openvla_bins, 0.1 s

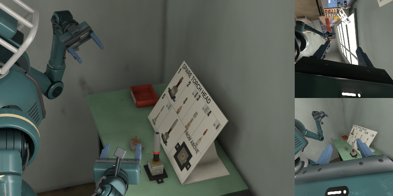R -65 135 1258, 10 -48 87, 99 1 -11, 73. L -196 -156 1620, 55 64 -54, 81 -56 17, 78. Base. Camera 1239, 2 -82 -57

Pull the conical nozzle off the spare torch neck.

135 134 143 126 129 129 120 134 133 136 142 129 124 98 128 128 128
